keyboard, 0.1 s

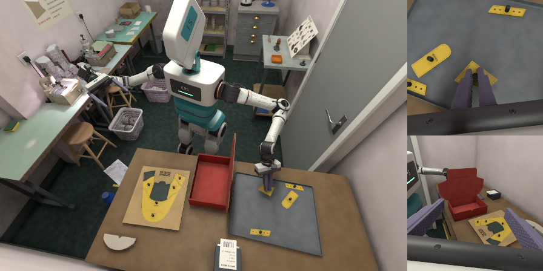R -477 650 770, 78 23 -58, -61 10 -79, 128. L 343 1006 406, 12 87 -49, -97 0 -24, 12. Base. Camera 1078, -1 79 62, 100 2 0

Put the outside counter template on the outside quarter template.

L> a6 r17 s15 e4 x12
